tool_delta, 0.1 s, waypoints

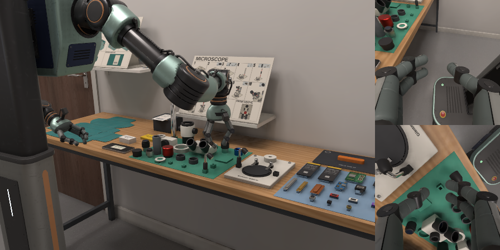R 102 416 1233, 0 100 2, -95 1 -30, 25, tips 0 -21 145, 12 20 146, -12 21 146. L -447 430 1350, 77 47 -43, -48 0 -88, 30, tips 0 24 145, 12 -23 146, -12 -23 146. Base. Camera 532, -1 27 96, 100 3 0

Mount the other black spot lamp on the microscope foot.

R494530506498499493499t500500500i500500500m500500500 L500500501500500500499t500500500i500500500m500500500 B500499500
